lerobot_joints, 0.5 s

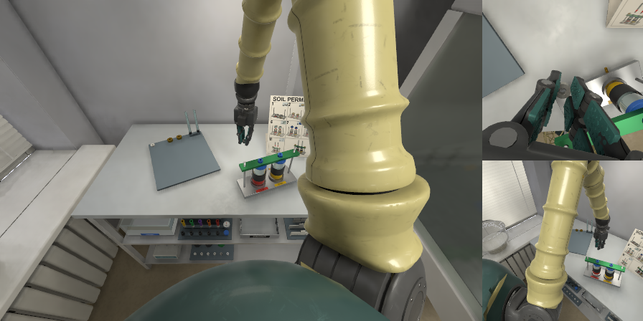R joints 149 12 -22 117 5 -30 31, 603 -466 191, 1 1 -100, -86 -51 -1, 17. Torso joints 706. Head -39 45. Camera 114 -51 706, 55 -44 -71, -63 -78 0
{"j1.pos": 149.1, "j2.pos": 11.9, "j3.pos": -22.1, "j4.pos": 117.1, "j5.pos": 4.6, "j6.pos": -29.9, "j7.pos": 30.8, "grip.pos": 15, "t1.pos": 705.6, "pan.pos": -38.8, "tilt.pos": 45.4}

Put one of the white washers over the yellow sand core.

{"j1.pos": 158.4, "j2.pos": 17.6, "j3.pos": -32.4, "j4.pos": 123.1, "j5.pos": -4.3, "j6.pos": -29.3, "j7.pos": 18.5, "grip.pos": 0, "t1.pos": 705.6, "pan.pos": -38.7, "tilt.pos": 45.3}
